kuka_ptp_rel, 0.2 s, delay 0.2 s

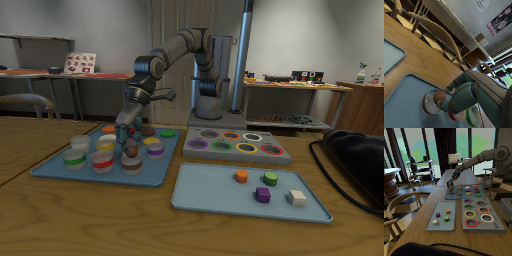R joints 20 35 -3 79 5 29 -5, 604 -204 79, 0 0 -100, 94 -35 0, 10, tips 13 22 105, 13 53 105, 6 37 56. Torso joints 396. Base. Camera 1010 -21 299, -93 -6 -36, -8 100 4

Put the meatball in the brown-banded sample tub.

PTP_REL {A1 0.03, A2 0.23, A3 0.04, A4 0.11, A5 0.03, A6 -0.35, A7 -0.04}
GRIP(0.0)
